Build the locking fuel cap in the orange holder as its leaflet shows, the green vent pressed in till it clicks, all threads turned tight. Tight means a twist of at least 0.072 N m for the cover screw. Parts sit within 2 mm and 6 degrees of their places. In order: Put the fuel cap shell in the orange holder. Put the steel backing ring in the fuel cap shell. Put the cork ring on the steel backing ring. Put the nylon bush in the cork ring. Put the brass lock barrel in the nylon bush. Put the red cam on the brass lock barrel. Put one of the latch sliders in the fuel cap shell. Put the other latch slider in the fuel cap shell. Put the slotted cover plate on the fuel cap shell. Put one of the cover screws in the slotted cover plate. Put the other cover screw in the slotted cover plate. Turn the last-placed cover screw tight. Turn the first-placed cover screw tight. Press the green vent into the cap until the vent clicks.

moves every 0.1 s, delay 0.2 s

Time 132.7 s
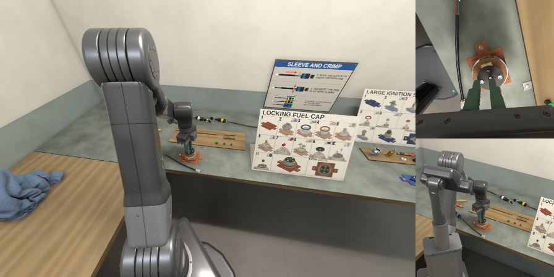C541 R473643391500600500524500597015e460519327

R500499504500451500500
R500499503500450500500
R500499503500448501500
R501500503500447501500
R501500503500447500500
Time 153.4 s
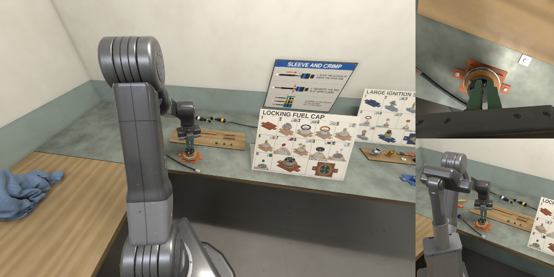C541 R474647398500600500597500525018e461523333

hold
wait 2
R500499499500477500500
R500499499500454500500
R499499499500445500500
R499499499500444501500
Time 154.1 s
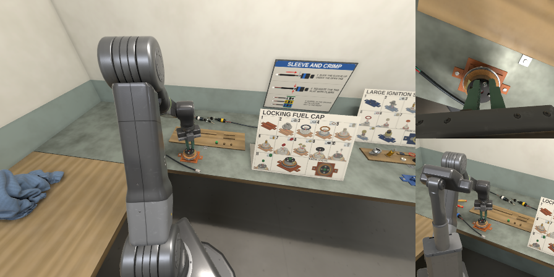C541 R474647398500600500583500556015e461523333

R500499499500444501500
R500499499500444500500
R500499499500444500500
R500499499500444500500
R500499499500444500500
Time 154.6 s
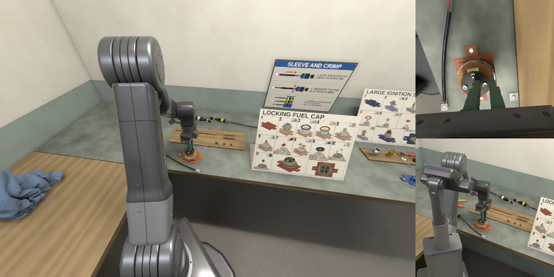C541 R474647398500600500493500600015e461523333

R499499499500444500500
R499499499500444500500
R500499499500444500500
R500499499500444500500
R500499499500444500500
